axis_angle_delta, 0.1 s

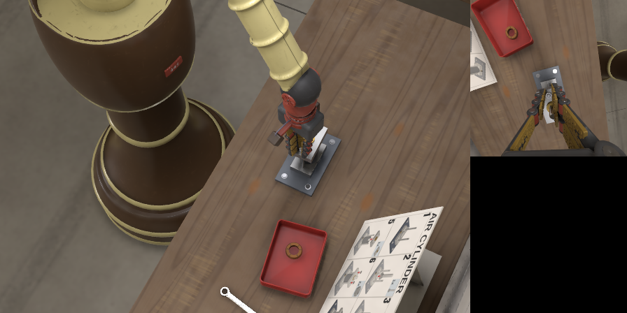R 602 13 141, 0 -1 -100, -100 0 0, 14. Camera 1104 -602 1767, -34 28 -90, 75 66 -8

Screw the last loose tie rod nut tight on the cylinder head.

position: -0.2 0.0 0.0; rotation: 0.00 0.00 -1.00 15.0; gripper: 2.9
